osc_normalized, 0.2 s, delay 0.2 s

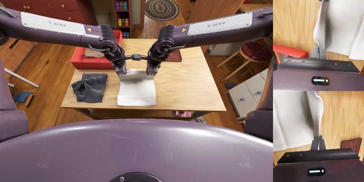R 504 -72 104, 28 14 -95, 96 0 28, 4. L 506 71 104, 28 -14 -95, -96 0 -28, 3. Base. Head 0 63. Camera 99 0 603, 46 0 -89, 0 -100 0

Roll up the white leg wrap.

[0.097, 0.002, -0.102, 0.000, 0.016, 0.001, 0.93, 0.095, 0.001, -0.101, -0.001, 0.012, 0.005, 0.93, 0.000, 0.000, 0.000, 0.000, 0.000]
